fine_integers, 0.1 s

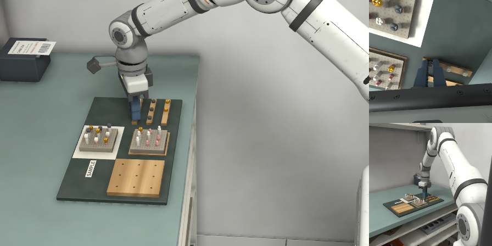R 702 -174 34, 1 0 -100, 55 -83 1, 8. Base. Camera 271 876 815, 23 -78 -58, -96 -27 -2
70241,-17430,3369,30037,9008,162,814,0,0,0

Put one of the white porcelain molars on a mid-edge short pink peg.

70265,-17430,4235,30038,9008,166,528,10,0,0
